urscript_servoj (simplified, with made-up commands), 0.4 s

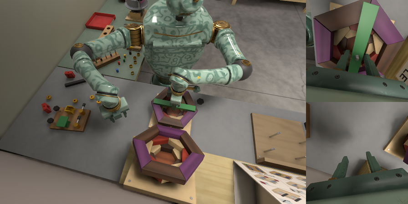R joints 121 51 -97 90 140 -118 54, 559 -314 151, -1 -1 -100, -41 91 0, 50. L joints 109 6 -83 89 134 -119 18, 484 -37 125, 1 -1 -100, 96 -27 1, 41. Torso joints 211. Base. Camera 852 -160 790, -50 2 -87, 4 100 -1
right: servoj([2.1045, 0.8937, -1.6999, 1.5624, 2.4480, -2.0676, 0.9444])
right: rq_move(140)
left: servoj([1.8950, 0.1015, -1.4561, 1.5479, 2.3422, -2.0806, 0.3198])
left: rq_move(160)
set_torso([0.211])
set_base([0.000, 0.000, 0.0000])

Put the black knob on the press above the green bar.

right: servoj([2.1543, 0.7789, -1.6721, 1.6920, 2.5276, -2.0785, 0.9574])
right: rq_move(122)
left: servoj([1.9355, 0.1202, -1.4557, 1.5454, 2.3904, -2.0954, 0.3292])
set_base([0.000, 0.000, 0.0002])
